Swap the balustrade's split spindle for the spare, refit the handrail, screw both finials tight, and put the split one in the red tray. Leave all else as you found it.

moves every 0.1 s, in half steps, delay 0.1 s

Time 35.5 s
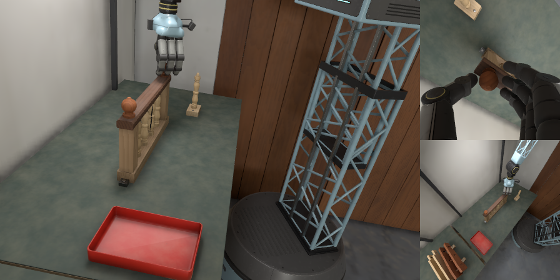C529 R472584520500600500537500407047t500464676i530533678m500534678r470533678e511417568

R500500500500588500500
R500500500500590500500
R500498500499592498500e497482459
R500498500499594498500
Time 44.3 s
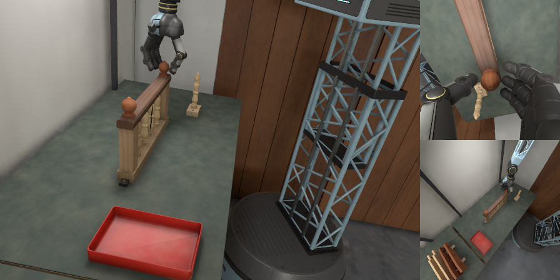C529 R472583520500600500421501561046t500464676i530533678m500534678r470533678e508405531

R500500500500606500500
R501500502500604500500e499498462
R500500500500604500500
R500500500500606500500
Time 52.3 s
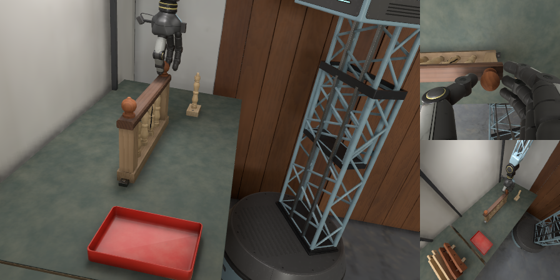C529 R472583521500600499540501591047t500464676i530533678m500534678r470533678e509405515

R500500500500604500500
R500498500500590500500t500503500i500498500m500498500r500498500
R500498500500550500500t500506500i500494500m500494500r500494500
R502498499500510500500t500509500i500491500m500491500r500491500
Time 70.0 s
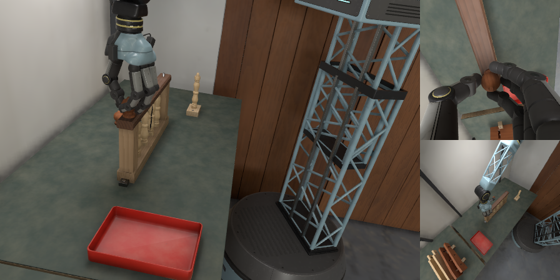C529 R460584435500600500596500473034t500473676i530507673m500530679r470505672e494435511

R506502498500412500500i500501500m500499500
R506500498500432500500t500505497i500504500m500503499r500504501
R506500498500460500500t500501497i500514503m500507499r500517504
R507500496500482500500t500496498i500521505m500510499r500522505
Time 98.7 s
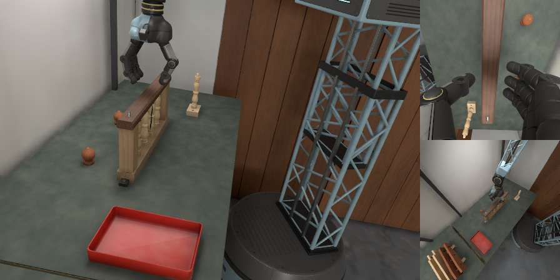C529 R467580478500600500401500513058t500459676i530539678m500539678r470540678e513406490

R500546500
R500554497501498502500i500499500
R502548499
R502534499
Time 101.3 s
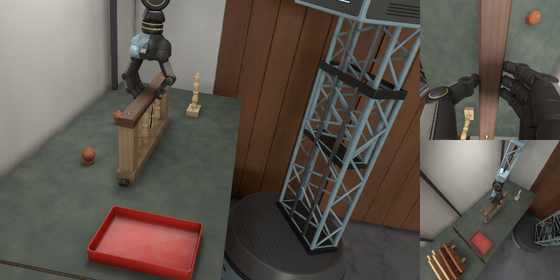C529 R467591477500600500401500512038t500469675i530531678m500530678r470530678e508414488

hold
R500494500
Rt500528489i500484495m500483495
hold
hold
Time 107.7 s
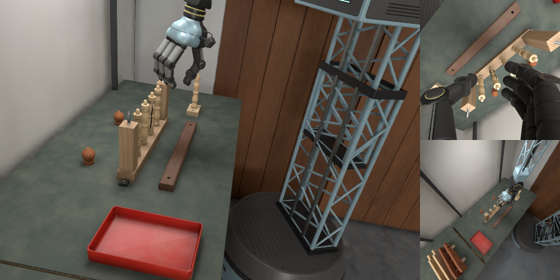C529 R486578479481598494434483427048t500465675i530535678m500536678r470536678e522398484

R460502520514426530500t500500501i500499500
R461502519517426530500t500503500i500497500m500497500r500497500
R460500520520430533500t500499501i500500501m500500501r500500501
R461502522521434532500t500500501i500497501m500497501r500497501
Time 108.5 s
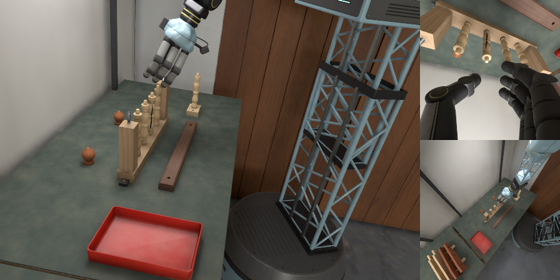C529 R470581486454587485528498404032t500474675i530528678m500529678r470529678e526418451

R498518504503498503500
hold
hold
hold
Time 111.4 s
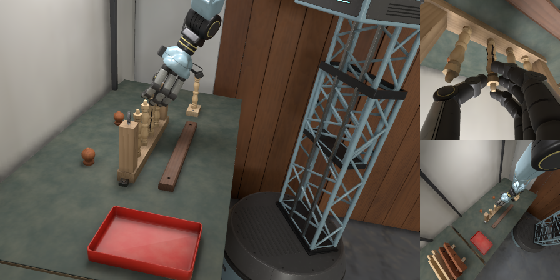C529 R469599487453587485530500405018t500484674i530510675m500525679r470512675e521438446

R500492500t500503500i500503502m500489498r500503502
R500482500t500501500i500503502m500490498r500503502
R501472502t500501500i500503501m500492498r500503501
R501466502t500500499i500503501r500503501
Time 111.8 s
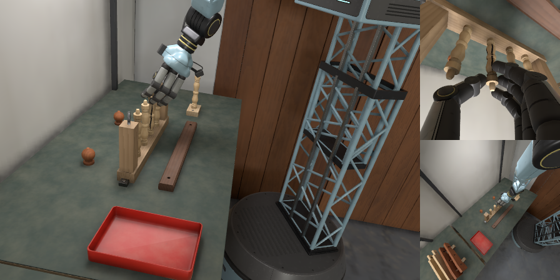C529 R469597487452587485530500405019t500481676i530513677m500524679r470515677e522434446

R500470500m500494498
R500478500t500500499i500502500m500495498r500502500
Rt500501500i500502500r500502500
R498496501t500502500i500501500m500494498r500501500
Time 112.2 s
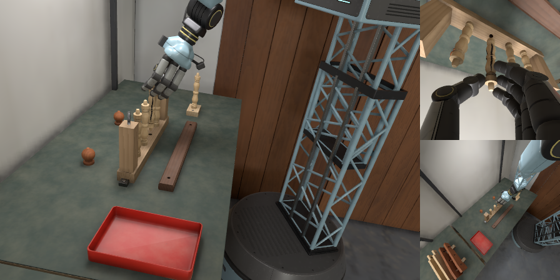C529 R469591487452587485530500405020t500479676i530516677m500522679r470518678e523429447

Rt500506499i500499500m500493498r500499500
Rt500509497i500497499m500492498r500497499
R502498499t500508497m500493498r500498499
R512490498t500506498
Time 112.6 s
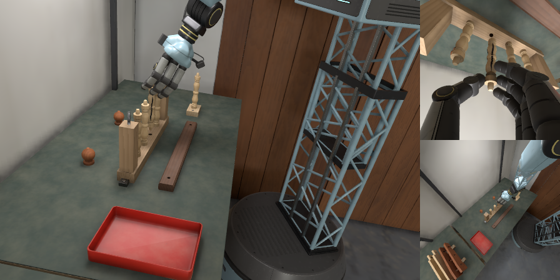C529 R469591487452587485530500405019t500480676i530515677m500522679r470518677e523429447

R522480498t500503499i500501500m500493498
R537466495t500502500i500501501r500501501
R551456486m500494498
R555450462498504501500
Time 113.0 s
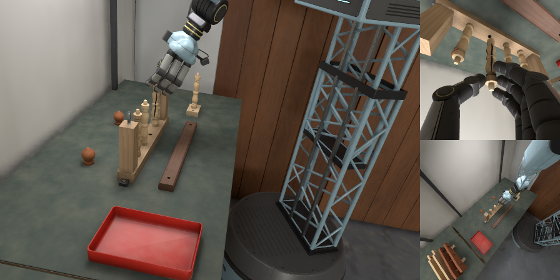C529 R475585486452587485530500405020t500480676i530515677m500523679r470517677e529422446

R549450433500506500500t500502499i500501500r500501500
R527466405500508500500m500495499
R502486387500510500500t500501499m500496499r500501500
R487498381500512500500i500501500r500501500
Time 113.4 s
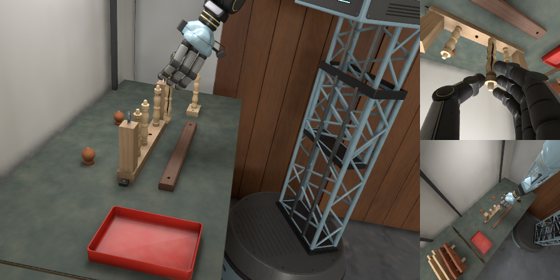C529 R483577470451586487525500403020t500479676i530516677m500523679r470518678e546412437

R483500379500510500500
R486498379500510500500t500504499i500499500m500494498r500499500
R487498381500512500500t500506499m500493498
R491504380500512500500t500507498i500498500r500498500
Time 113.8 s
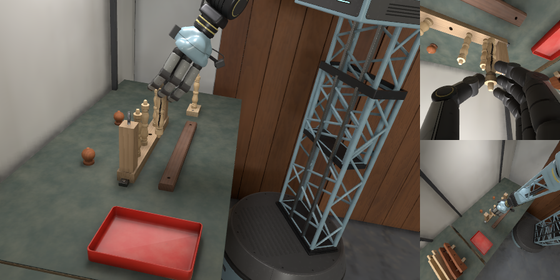C529 R479576444451587491517500401020t500479676i530516677m500522679r470518678e558412429

R498508379500512500500t500506498
R507510380500512500500t500503499m500494498r500500499
R515512384498512501500t500502499i500501500r500501500
R523518387498512501500m500495498
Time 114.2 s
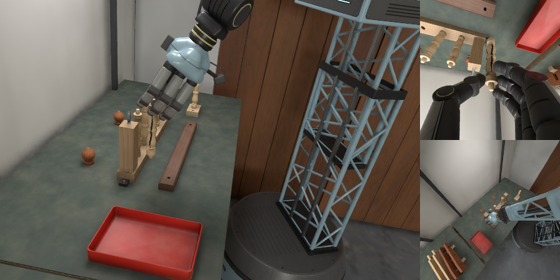C529 R480579417451587496507500400020t500480676i530514677m500523679r470517677e572419418

R531522391500512500500t500501500r500502501
R540526394500512500500i500501501m500496499
R546530399498514501500i500501500m500495499
R549530405500514503500
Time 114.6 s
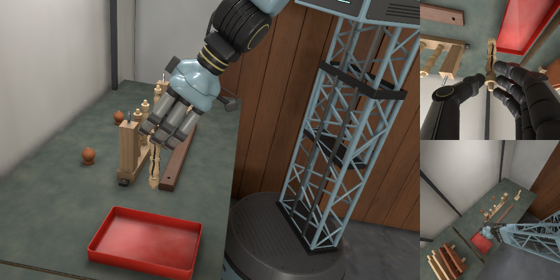C529 R487584394451587501497500400021t500479676i530516678m500523679r470519678e588431408

R550530409501512502500m500496499
R543526423500510500500
R534522438498508501500
R522514458498506501500
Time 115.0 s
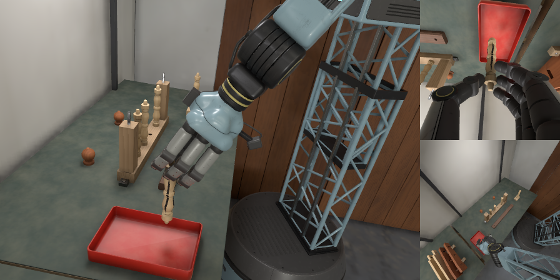C529 R497590375450587506488500401020t500478676i530516677m500522679r470519678e601444402

R517510470t500502499i500501500m500497499
R507504486
hold
Rm500496499
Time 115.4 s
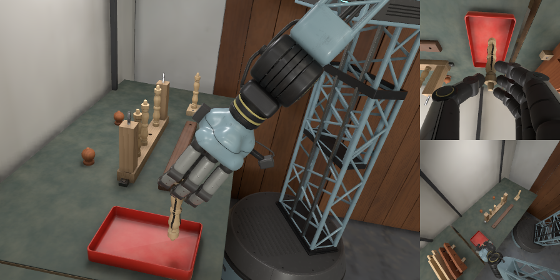C529 R500592370450586507486500401021t500478676i530517678m500522679r470519678e603446401

R501500502t500504499i500499500m500495499r500499500
hold
Rt500505499i500498500m500494498
R497506503t500503499i500499500m500495498
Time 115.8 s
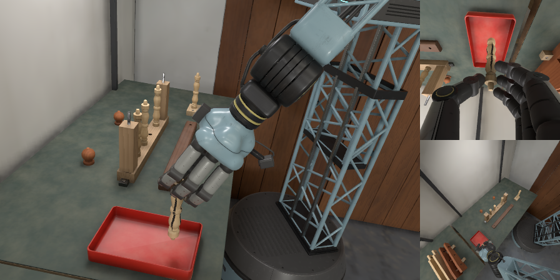C529 R500592370450586507486500401020t500479676i530516678m500523679r470518678e603446401

R493518504500502497500t500502499
R485532507499502493500i500501500r500501500
R473544512498502491500m500496499
R462544514498502486500t500502499
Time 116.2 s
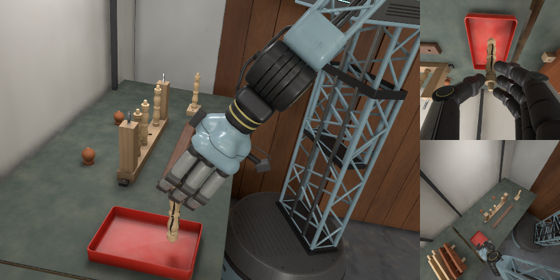C529 R498596371452588507485500401020t500479676i530516678m500522679r470518678e598448401

R458530512496500480500e383494525
R454516510495500475500t500503499m500494498e371478539
R454510510494500474500t500504499i500499500r500499500e369482546
R454512510494500474500t500505499m500494498
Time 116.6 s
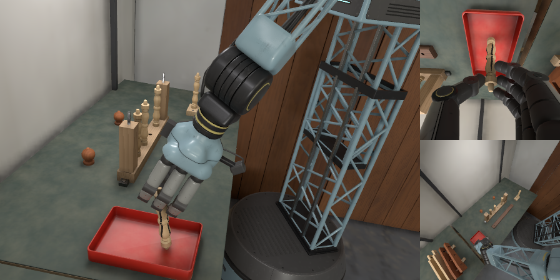C529 R489604373466594506484501401020t500479676i530516678m500522678r470519678e570448408

R455514509495500473500m500494498r500498499
R454518507495500473500i500499500
R452522508495500473500t500503499m500495499r500500499
R455530509494500474500t500502499i500501500r500501500
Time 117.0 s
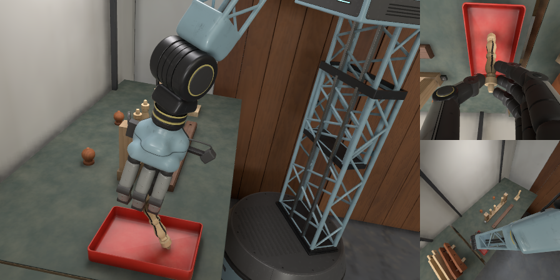C529 R481606374483598503484501401019t500480676i530516678m500522678r470517677e551449416

R460540508495500478500m500495499
R471556506496500485500t500501500m500495499r500501501
R487570503496500493500t500502499
R498576501497500497500t500503499m500494498
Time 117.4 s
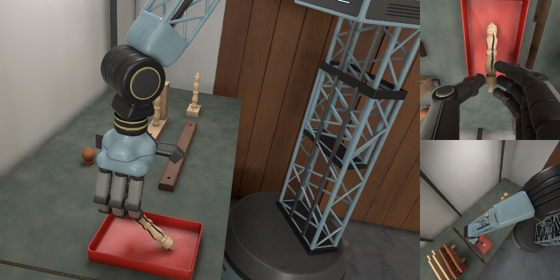C529 R472617376499600501485500401020t500479676i530516678m500522679r470518678e532466426

R503576500i500499500m500495498
R503566500
R501548502
R501528502t500501500i500501500m500499500
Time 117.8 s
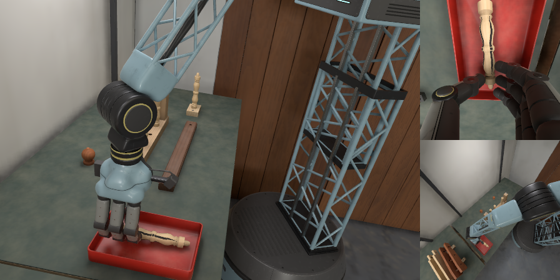C529 R472633376500600500484500401015t500480675i530516678m500519677r470519678e531479427

Rt500498501i500502500m500502501
R501510502i500502500m500502501r500501500
Rt500498500i500502500m500502500
R500504503t500498500i500502500m500501500r500502500
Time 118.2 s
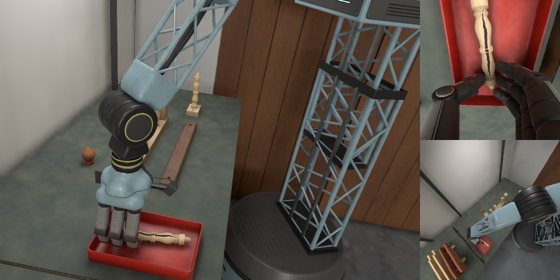C529 R472635375500600500484500401021t500478676i530518678m500522678r470519678e531480427

Ri500502500m500501500r500502500
Rt500495500i500505500m500504500r500505500
R500500500t500490500i500508500m500507500r500508500
Rt500488499i500509500m500507500r500509500
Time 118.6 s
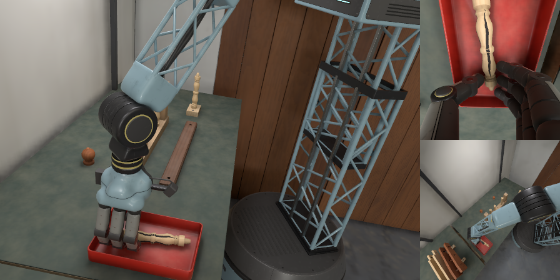C529 R472635376500600500485500401027t500475676i530522678m500525678r470523678e531481427

Rt500489499m500504500r500506500
Rt500495499
Rt500501500
hold
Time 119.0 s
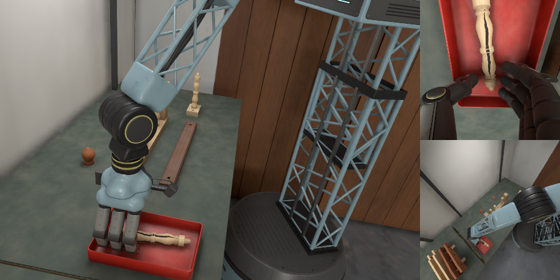C529 R472635376500600500485500401042t500465675i530530678m500530678r470530678e531481427

hold
hold
hold
R500486500
R500468500
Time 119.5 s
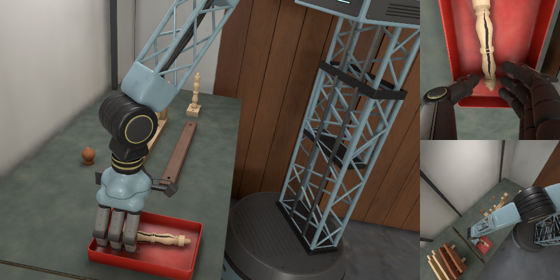C529 R472635376500600500485500401040t500467676i530530678m500530678r470530678e531480427

R500442500
R500420500500498500500e509424495
R500398500e512406498
R500382500502498499500e514396504
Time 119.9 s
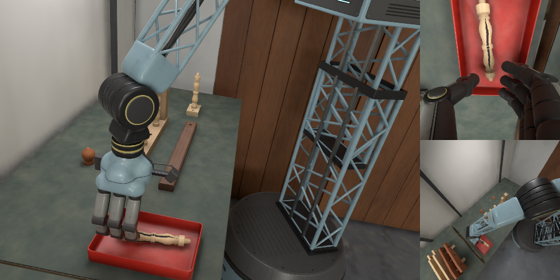C529 R472621376499600499485499401040t500467676i530530678m500530678r470530678e532464426

R498374501e515396508
R496374508500496500500e517396512
R490380526500496503500e515392524
R482390547499496508500
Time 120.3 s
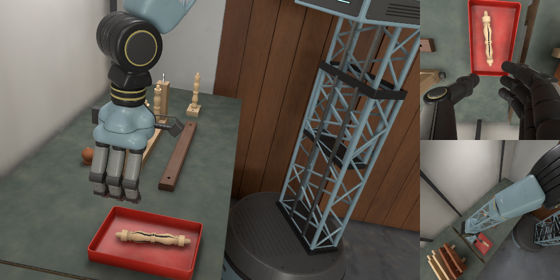C529 R472594377499600498488498401040t500467676i530530678m500530678r470530678e536439430

R471416571496496514500
R464442588493496516500t500501500m500499499
R461468600493496519500t500502500i500499500m500498499r500499500
R459484604494494521500t500501500i500499500m500499500r500499500
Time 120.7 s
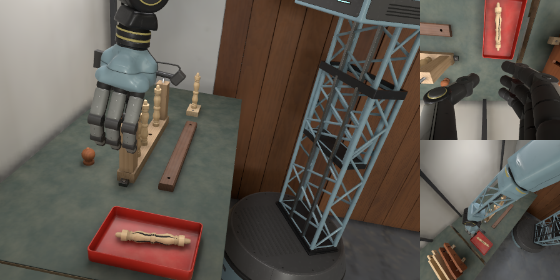C529 R465578393487599494491493401039t500468676i530530678m500530678r470530678e535420441

R460492606494494521500i500500501r500499500
R460494606494496521500i500501500r500501500
R464496610494496521500r500501500
R470496611494496521500
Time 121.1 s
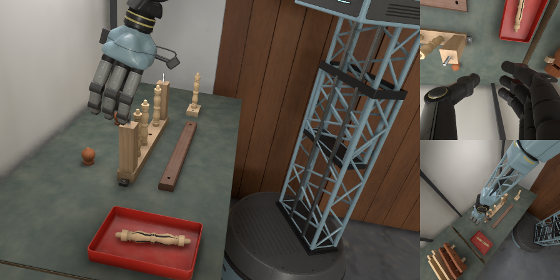C529 R456576416472595488497486401038t500468675i530530678m500529678r470529678e528411455

R480498613494496518500
R486498618496496517500i500499500r500499500
R497500622497496515500t500502500m500498500
R509500623499496514500t500500501m500499500e467482582
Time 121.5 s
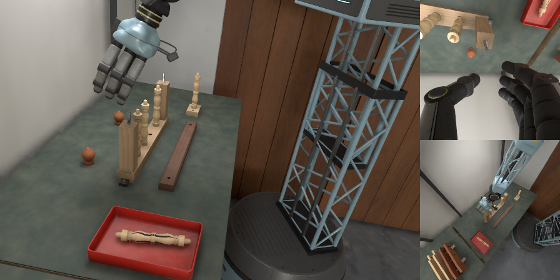C529 R452575438461591483501483402037t500468675i530530678m500529678r470530678e522408468

R520500621500498513500m500501500e473484580
R527502623502498509500m500501500e478488573
R537502620502496506500e484488565
R545502616504498505500e486490561
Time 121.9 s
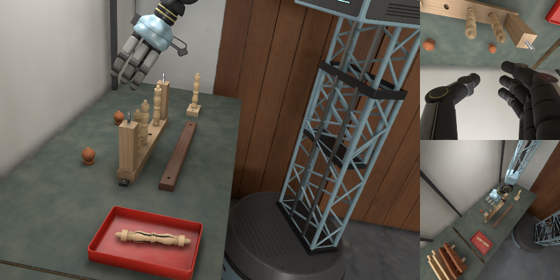C529 R455575465453587482505483402037t500468676i530529678m500529678r470529678e516404485

R553504614505498503500e488492557
R558504613507498502500t500500499e491494555
R559504612506500501500
R561506611507500499500
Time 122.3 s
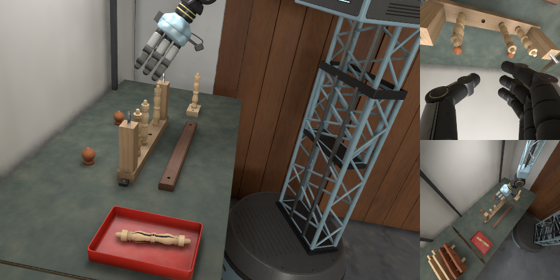C529 R468576493451586485508487401037t500468676i530529678m500529678r470529678e513402502

R561506611507498499500
R562504609507498499500
R562504612506498501500
R561504611506500501500
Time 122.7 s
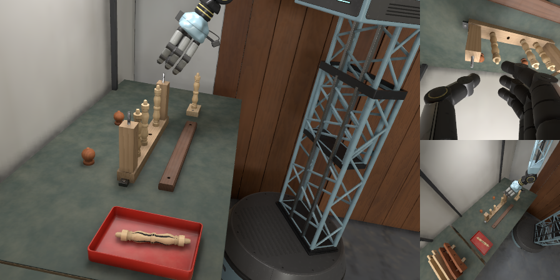C529 R481577517451586488509492401037t500468675i530529678m500529678r470529678e510403515

R561506611507500499500
R560504609508498501500e490516576
R560504609507498502500
R560508606506500501500
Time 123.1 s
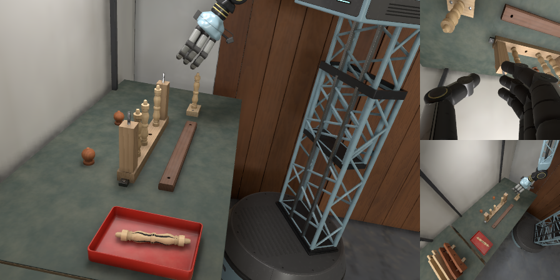C529 R495578541450586492511497401037t500468675i530529678m500529678r470529678e508406531

R548522585504500499500
R534536560504500499500
R518540534
R506534513
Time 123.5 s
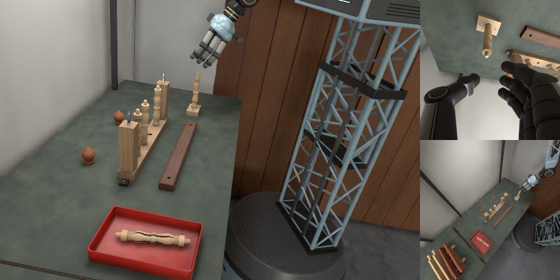C529 R504583558451587494511499401037t500468675i530529678m500529678r470529678e504416543

R501520502
R502506499
hold
hold
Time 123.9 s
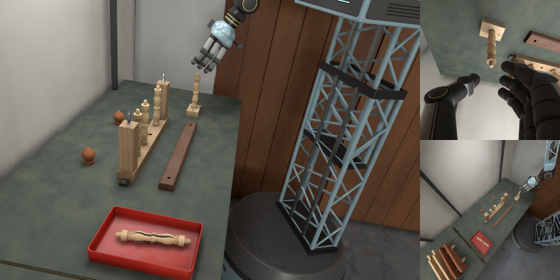C529 R504587559450587494511500401037t500468675i530529678m500529678r470529678e502419543

R499514498t500501500
R499530498t500502500i500499500m500498500r500499500
R497548497500498500500t500501500m500499500
R497558497
